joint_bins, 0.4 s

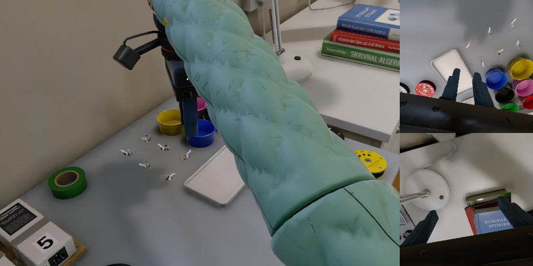R joints 84 27 -60 84 80 -116 53, 878 -119 201, 0 0 -100, 0 -100 0, 110. L joints 75 54 -61 90 81 -107 81, 841 442 89, 0 0 -100, 75 -66 -1, 24. Torso joints 509. Camera 521 821 419, 50 -64 -58, -80 -60 -4

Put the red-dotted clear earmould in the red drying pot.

128 128 128 129 128 128 128 255 124 115 123 114 121 136 158 57 130
